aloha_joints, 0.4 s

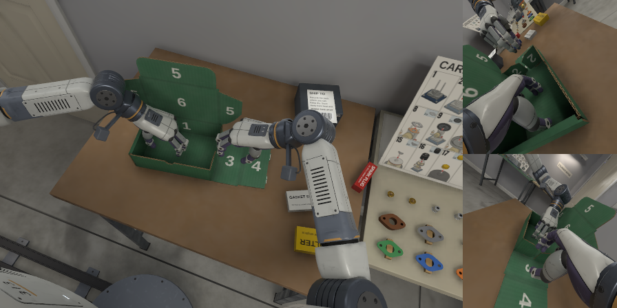R joints 50 47 -46 87 113 -78 -65, 525 -177 883, -5 30 -95, -3 95 30, 43, tips 15 18 124, 23 76 125, 6 76 126, -10 40 66, -21 39 60. L joints 64 33 -75 95 85 -58 -28, 517 20 817, 1 -1 -100, -13 99 -1, 63, tips 15 -7 124, 24 -84 126, 6 -85 125, -10 -40 66, -21 -39 59. Torso joints 633. Camera 189 -283 1513, 47 16 -87, 34 -94 1
[1.117, 0.568, -1.315, 1.653, 1.483, -1.006, -0.497, 0.65, 0.015, -0.007, 0.124, 0.024, -0.084, 0.126, 0.006, -0.085, 0.125, -0.010, -0.040, 0.066, -0.021, -0.039, 0.059, 0.875, 0.814, -0.796, 1.515, 1.965, -1.360, -1.133, 0.45, 0.015, 0.018, 0.124, 0.023, 0.076, 0.125, 0.006, 0.076, 0.126, -0.010, 0.040, 0.066, -0.021, 0.039, 0.060, 0.633]

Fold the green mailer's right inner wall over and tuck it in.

[1.090, 0.568, -1.321, 1.631, 1.487, -0.985, -0.530, 0.49, 0.015, -0.013, 0.125, 0.023, -0.083, 0.126, 0.006, -0.083, 0.126, -0.010, -0.040, 0.066, -0.021, -0.039, 0.059, 0.838, 0.801, -0.735, 1.227, 2.047, -1.512, -1.455, 0.45, 0.015, 0.018, 0.124, 0.023, 0.076, 0.125, 0.007, 0.076, 0.125, -0.010, 0.040, 0.066, -0.021, 0.038, 0.061, 0.632]
